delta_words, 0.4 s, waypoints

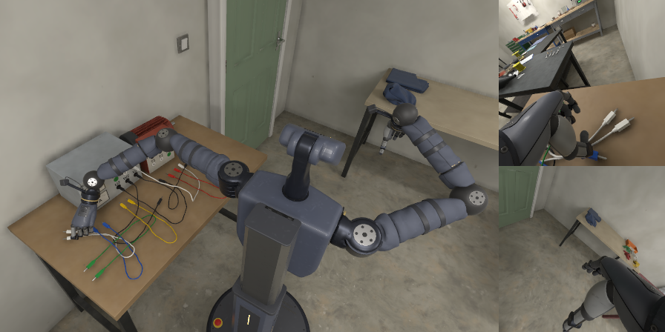R 569 710 929, 0 100 0, 49 0 87, 96, tips 15 -12 123, 21 106 124, 4 106 125, -13 107 122, -28 104 102. L -588 1053 711, -20 98 1, 7 0 100, 22, tips 16 -21 107, 16 -74 108, 6 -44 74, -10 -40 66, -21 -39 60. Base. Camera 1107, 4 68 73, 100 -7 0

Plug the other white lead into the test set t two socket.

R right 0t500500500 L left 24 down 29 away 4 cw 9 open 5t499504501i499497500m500500499r500500500l500500500 B500500500
